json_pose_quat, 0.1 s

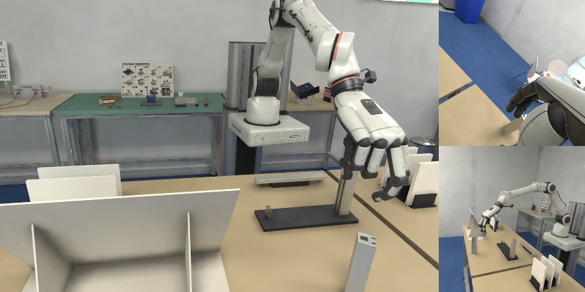R 796 -90 214, -2 0 -100, 99 13 -2, 68, tips 21 22 177, 34 111 178, 9 111 178, -14 57 94, -30 55 85. Base. Camera 1234 -553 502, -89 27 -36, 27 96 3
{"arm": {"position": [0.796, -0.090, 0.214], "rotation": [0.010, -0.658, -0.753, 0.008], "gripper": 0.068, "thumb": [0.021, 0.022, 0.177], "index": [0.034, 0.111, 0.178], "middle": [0.009, 0.111, 0.178], "ring": [-0.014, 0.057, 0.094], "little": [-0.030, 0.055, 0.085]}, "base": [0.000, 0.000, 0.000]}

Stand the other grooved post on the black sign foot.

{"arm": {"position": [0.825, -0.109, 0.212], "rotation": [-0.005, -0.739, -0.673, 0.007], "middle": [0.009, 0.110, 0.178]}}
